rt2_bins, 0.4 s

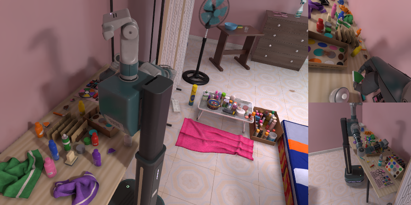R 445 -264 139, 0 1 -100, 44 90 1, 17, tips 15 24 124, 15 68 126, 7 45 64, -10 42 58, -22 41 52. Base. Camera -438 600 988, 40 -68 -61, -82 -56 9

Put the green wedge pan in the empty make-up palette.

0 104 88 137 127 128 56 250 128 128 128 128 128 128 128 128 128 128 128 128 128 128 128 128 128 128
